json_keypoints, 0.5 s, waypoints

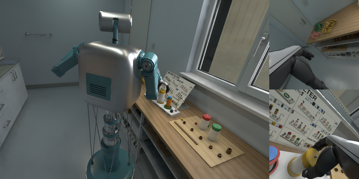R 469 -299 154, 0 0 -100, 37 -93 0, 67, tips 15 5 125, 24 87 126, 6 87 126. L 329 482 281, 0 0 -100, -100 0 0, 96, tips 15 12 123, 21 -106 124, 4 -106 125. Base. Camera -800 -471 741, 85 31 -43, 38 -92 8
{"right": {"points": [468.6, -298.5, 273.5, 452.5, -258.4, 153.3, 484.8, -339.6, 153.7], "thumb": [14.9, 5.0, 124.6], "index": [23.8, 87.4, 125.7], "middle": [6.4, 87.4, 125.7]}, "left": {"points": [329.0, 482.0, 401.1, 271.0, 481.9, 281.2, 387.0, 481.9, 281.1], "thumb": [15.1, 12.0, 123.1], "index": [21.2, -105.6, 124.2], "middle": [4.1, -106.2, 125.3]}, "base": [0.0, 0.0, 0.000]}

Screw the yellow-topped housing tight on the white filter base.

{"right": {"points": [468.8, -298.1, 272.6, 425.4, -293.1, 152.7, 511.7, -303.8, 152.5], "thumb": [15.0, 6.0, 124.6], "index": [23.7, 87.8, 125.7], "middle": [6.3, 88.3, 125.7]}, "left": {"points": [329.0, 482.3, 401.5, 271.0, 482.3, 281.5, 387.0, 482.3, 281.4]}, "base": [-0.1, -0.1, 0.000]}
